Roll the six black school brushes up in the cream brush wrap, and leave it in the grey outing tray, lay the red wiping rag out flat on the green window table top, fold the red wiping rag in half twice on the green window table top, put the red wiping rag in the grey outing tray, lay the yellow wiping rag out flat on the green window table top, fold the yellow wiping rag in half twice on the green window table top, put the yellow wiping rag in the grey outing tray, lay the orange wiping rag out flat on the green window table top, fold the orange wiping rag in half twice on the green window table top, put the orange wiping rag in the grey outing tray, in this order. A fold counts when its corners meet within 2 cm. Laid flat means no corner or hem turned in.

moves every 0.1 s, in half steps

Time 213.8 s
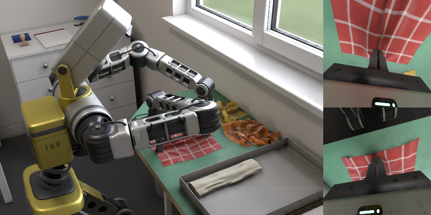C530 R486718548500600500455500590005e523646489 L530718569501600500455500589003e468640599

hold
hold
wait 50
R501496498 L500494500
R501484498e499484497 L500484500
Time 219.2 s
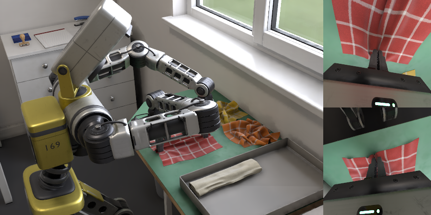C530 R486718548500600500456501590003e523645489 L530718569501600500455500589003e468640599

R501472498500500500495e500478494 L500470500
R500464500e500478494 L500464500
R501460498e501478490 L501458498
R501456496e499476489 L501456496
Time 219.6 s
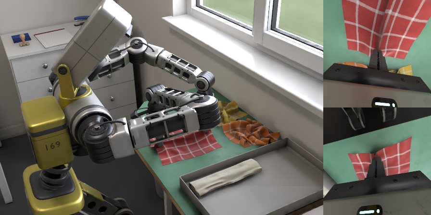C530 R486711548500600500456500590002e523641488 L530711569501600500455500589003e467636599

R502452494e498472489 L502452494
R502450494 L504452495
R504450493 L504450493
R506452489 L503452491
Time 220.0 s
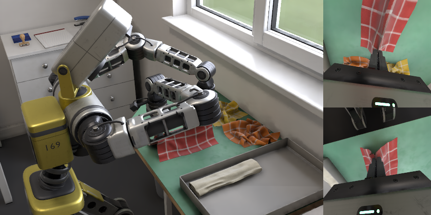C530 R487700547501600500455500590002e522635485 L531700568501600500455500589003e466631598

R506454487 L506454487
R507456486 L507456486e505480479
R508464484 L507462486e503480478
R508468482 L508468484
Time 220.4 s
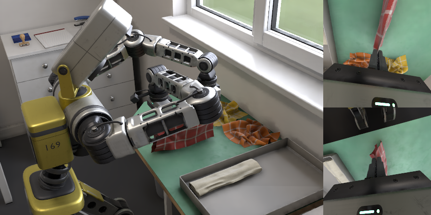C530 R488691544500600500456500590002e522631480 L532691565501600500455500589003e466627595

R508476482 L508476484
R507482486 L507480486
R505490491
hold
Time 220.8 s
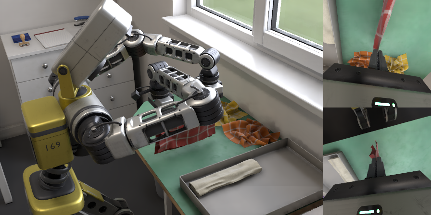C530 R490687540500600500455500590002e522629476 L533687562501600500455500590003e467626591

L502500501
hold
hold
hold
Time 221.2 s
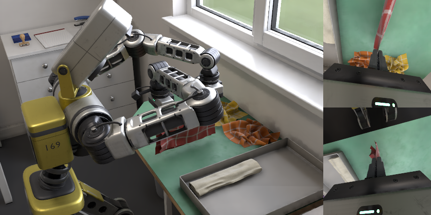C530 R490687540500600500456501590002e522629476 L533686562501600500455500589003e467626591

hold
hold
hold
hold
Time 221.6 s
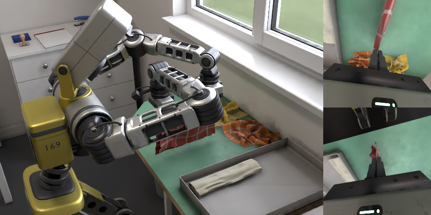C530 R490687540500600500456501590002e522629476 L533687562501600500455500589003e467626591

hold
hold
hold
hold
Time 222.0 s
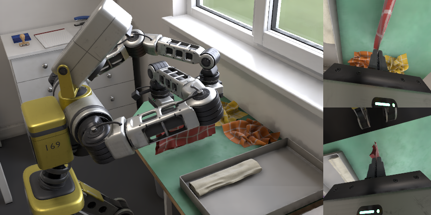C530 R490687540500600500456501590002e522629476 L533687562501600500455500589003e467626591

hold
hold
hold
hold
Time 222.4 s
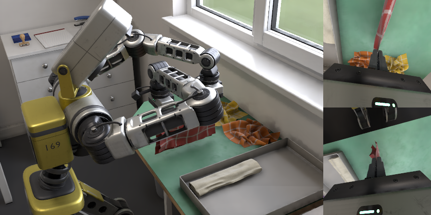C530 R490687540500600500456501590002e522629476 L533687562501600500455500589003e467626591

hold
hold
hold
R497508503 L499508502
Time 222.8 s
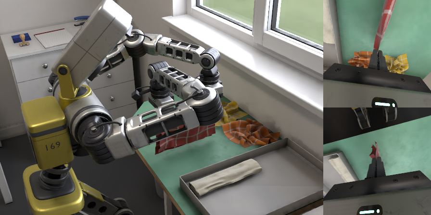C530 R490687540500600500456500590002e522629476 L533687562501600500455500589003e467626591

R496516505 L496518505
R497522508 L496522507
R497520508 L497520509
R493518514 L493518514
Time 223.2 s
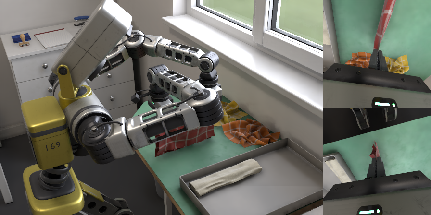C530 R489691542500600500456501590002e523631478 L532691564501600500455500589003e467627593

R488516521 L488518521
R487518525 L487518525498500499500
R488518523498500499500 L489518526496500499500
R490518524492500497500 L490518524492500497500
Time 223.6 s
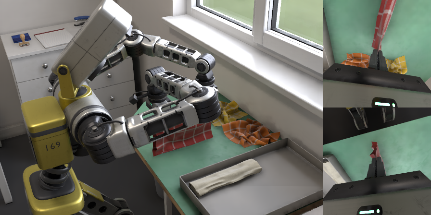C530 R486695547501600498456502590002e522633485 L530695569501600498455502589003e465628599

R488520523489500494500 L488518523491500497500
R488520523489500494500 L488520523489500494500e481504538
R488520521489500494500 L488520521489500494500
R490520522489500494500 L490520522489500494500
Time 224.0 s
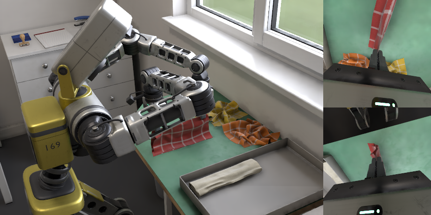C530 R484699552505599490456511589002e519634495 L527699574505599490456511589003e461630607

R490522524489500494500 L490522522489500494500
R488522521489500494500e478502547 L488522521489500494500
R488522521489500494500 L488522521487500494500
R490522522489500494500 L490522522487500495500
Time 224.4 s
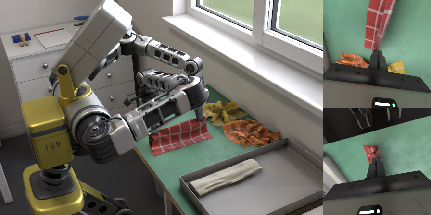C530 R482704557509598482457521588002e514635506 L525704578510598482456521588003e456633615

R490522522489500494500 L490524522489500496500
R489522520489500494500 L489522520489500494500
R489522520489500494500 L488522521489500494500
R490524522489500494500 L490522522489500494500
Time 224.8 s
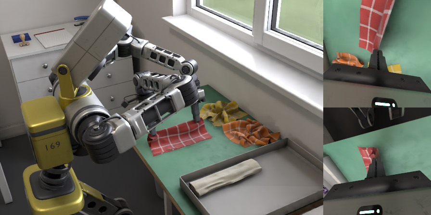C530 R479709561513596474458530586002e509638515 L523709583513596474457529586003e451638622

R491524520489500494500 L491524520489500494500
R489522520489500494500 L491522520489500494500
R489522520489500494500 L488522521489500494500
R488524521489500494500 L488524521487500494500
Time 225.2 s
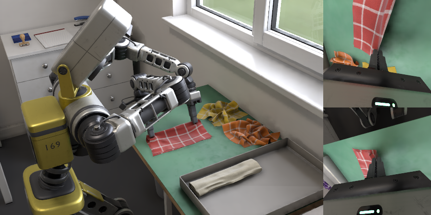C530 R477714566517592466459538583002e502642523 L521713587517593466459538583003e446643627

R490522522491500497512 L491522520491500497511
R492514518500500500500 L492516518500500500500e494500504
R493508514513500506515 L493506514511500506527e506484494
R493500514522500510500 L494500513521500512500
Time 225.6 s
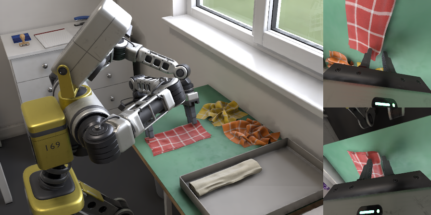C530 R475716569515594468459535584029e499645526 L519716591516594469458535584030e444644628

R492500518527500513500 L492500516525500513500
R496498511518500508500 L496496511518500508500
R499496504 L497496503
R499492504506500502500e504488495 L499492504506500502500
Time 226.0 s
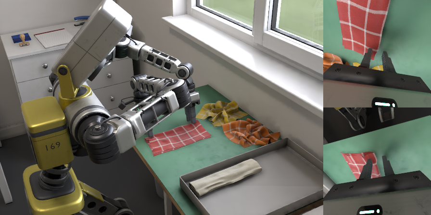C530 R474716571511597479457524587030e503644522 L518716593511597479457524587030e447640626

R499484504509500505500 L498486506509500505500
R497478503514500507500 L499478504514500507500
R496474507518500508500 L496474505518500508500
R497470508518500508500 L496470507518500508500
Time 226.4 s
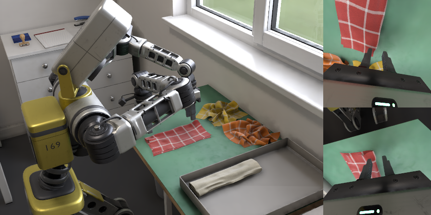C530 R474711572505599490456512589030e506641518 L517711594506599490456512589030e449636623

R497472508516500510500 L495470509518500508500
R497476508514500507500 L497476508516500508500
R496482505513500506500 L498482506513500506500
R499490504 L499490504
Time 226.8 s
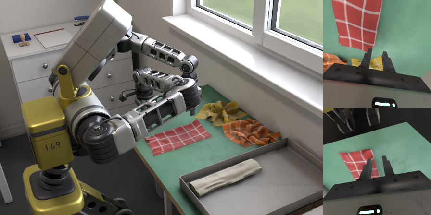C530 R473706574500600500456500590030e510640513 L517706595501600500455500589030e451632619

R499496502
L500500500
hold
R501500498 L501500498
R506502489 L506500489
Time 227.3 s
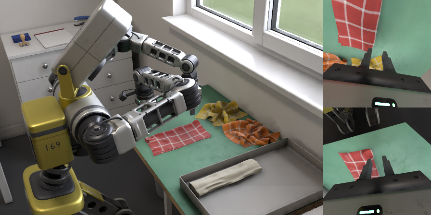C530 R473706574500600499456500590030e510640513 L517706595501600500455500589030e451631619

R510502478 L510502478e517496482
R513504468 L515504469
R517504463500500500497 L519504464500500500497
R520508460 L522508461
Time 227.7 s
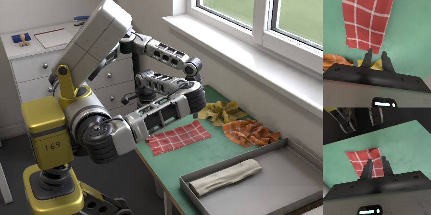C530 R476707567500600500456500590027e514639508 L520706589500600500455500589027e455631615

R521510457e522496461 L523512457
R519516456e519494462 L523514457
R519520458e519502462 L522520459
R517524463 L520524465500500500500
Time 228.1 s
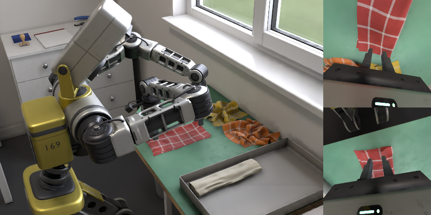C530 R481710558500600500456500590027e518639499 L525710580500600500455500589027e461634608

R514528471500500500497 L516528472500500500497
R509528480 L511528480
R506524487 L506524489
R502518494 L502518494
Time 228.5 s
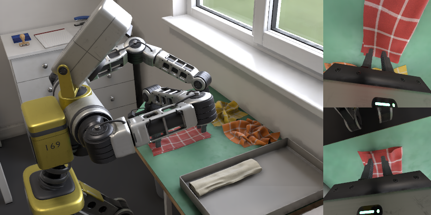C530 R483716554500600500456500590024e520642495 L527715576500600500455500589024e465638605

R501512498 L501512498
R500510500 L500510500
R500508500 L500510500
R500506500
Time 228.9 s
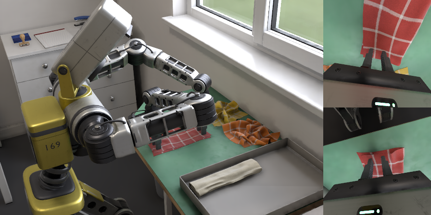C530 R483718554500600500456500590024e521643496 L527718576500600500455500589024e465640604

hold
R499502497 L501500498
R500502494 L499500496
R499500489 L498500493
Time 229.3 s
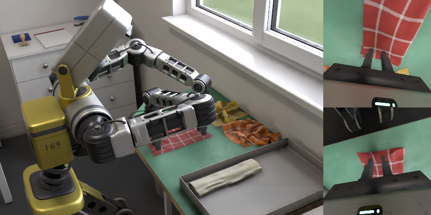C530 R482718553500600500456500590024e521644495 L527718575500600500455500589024e465640604

R499502489 L499500491
R499502489 L498500489
R499500489 L498500489
R499502489 L499500491
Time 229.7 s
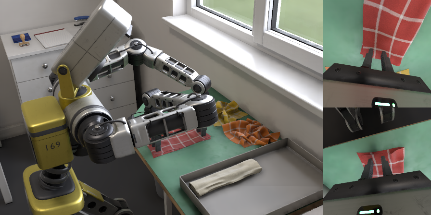C530 R482718551500600500456500590024e521643493 L527718573500600500455500589024e465639604

R499502491 L500500494
hold
hold
hold
R500496500 L497488501e499484497
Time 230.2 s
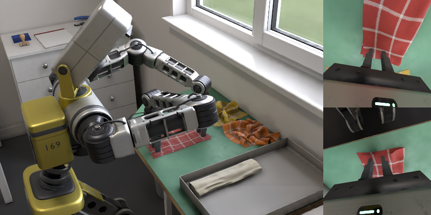C530 R482718550500600500456500590024e522643493 L527718573500600500455500589024e466639603

R500492500500500500503 L497474503500500500503e496478501
R502488501 L495464509
R502486501500498500504 L490462516
R503482503500486500500 L484462522
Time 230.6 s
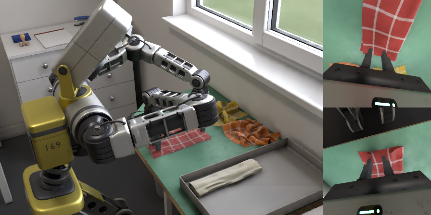C530 R482716550500600500455500590029e522642492 L526711574500600500455500589027e464635605

R503482503500474500500 L480462529500500500503
R505482504500468500500 L474464538
R506480506500466500500 L470468545
R510480508500464500500e498486499 L466474550e462476538
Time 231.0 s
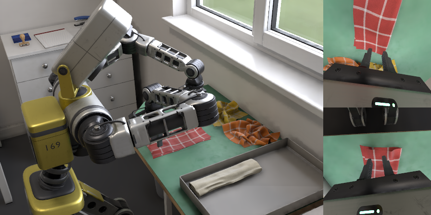C530 R483711551500600500437500578029e522641492 L520703582501600500455500589030e457630612

R512482508500464500504 L463478553499500502503
R515484511500464500500 L462482557
R516486514500464500500 L461486559
R518490515500464500500 L461488559
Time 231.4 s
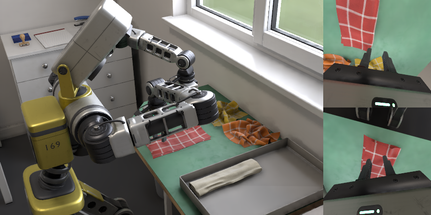C530 R486708553500600500419500558033e521639491 L512699594500600500455500589033e447627621

R520494515500466500503 L462492557502500501503e453492533
R520496515500466500500 L462494555e454492529
R520498515500464500500 L465496554e457498528
R520500515500464500500 L468498550e459502526
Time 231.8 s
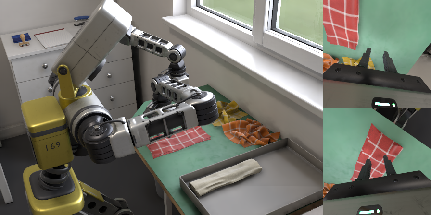C530 R491707556500600500406500535036e521640492 L504698605500600500455500589036e437626628

R520504515500464500503 L469502547500500500503e463504523
R520506515500464500500 L473502543e466506520
R521506513501464498500 L474502538e470504515
R519506513501466498500 L478502533
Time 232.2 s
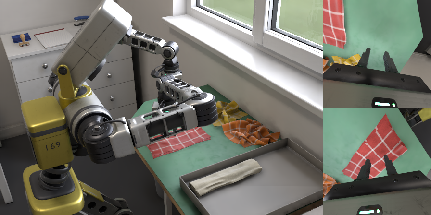C530 R495708560500600500400500509039e521642493 L498698615500600500455500589039e430627632

R515508511500466500500 L483502526
R515510511500464500500 L490502516
R514510509500464500504
R512508508500464500500
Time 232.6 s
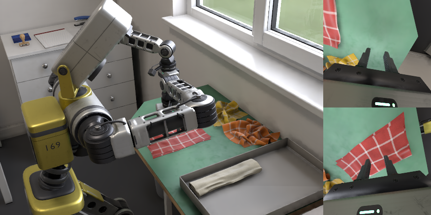C530 R498710562500600500401500483042e521644494 L496698618500600500455500589039e427627633

R510508508500466500500e498500506
R508508507500466500500
R509506505500468500500
R505504504500478500500
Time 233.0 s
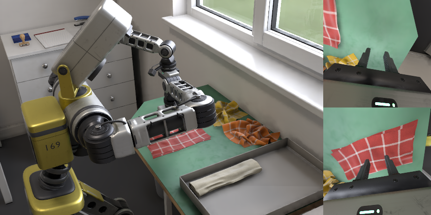C530 R500711563500600500409500459043e521645495 L496698618500600500455500589039e427627633

hold
hold
hold
R500506500
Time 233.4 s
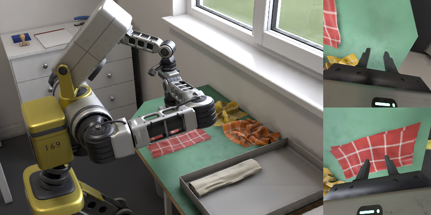C530 R500711564500600500410500456043e521645496 L496698618500600500455500589039e427627633

R500512500
R500518500500498500500
R502520501
R502518501
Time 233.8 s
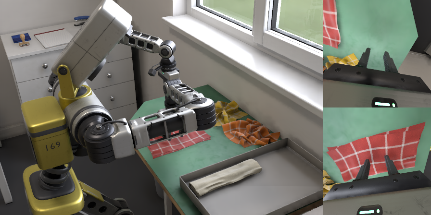C530 R501715564500600500411500455043e521647496 L496698618500600500455500589039e427627633

R500516500500498500500
R500512500
R500508500
R500506500
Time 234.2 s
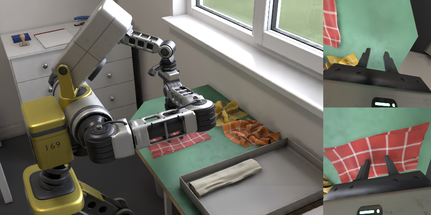C530 R501718564500600500411500454043e521648496 L496698618500600500455500589039e427627633

R500506500
hold
R500504500500500500492
hold
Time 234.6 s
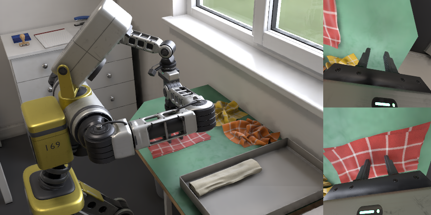C530 R501718564500600500411500454035e521649496 L496698618500600500455500589039e427627633

hold
hold
R501504498500500500494
hold
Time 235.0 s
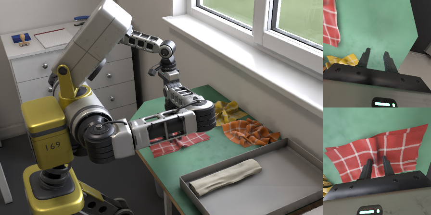C530 R501718564500600500411500454029e521649496 L496698618500600500455500589039e427627633

hold
R500504500500500500494
hold
R501504498500500500493
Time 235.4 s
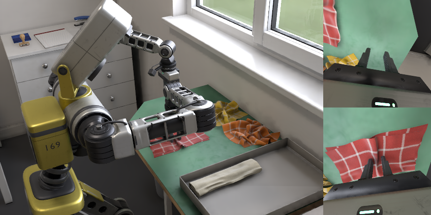C530 R501718564500600500411500454018e521649496 L496698618500600500455500589039e427627633

hold
hold
R500504500498500499494
hold
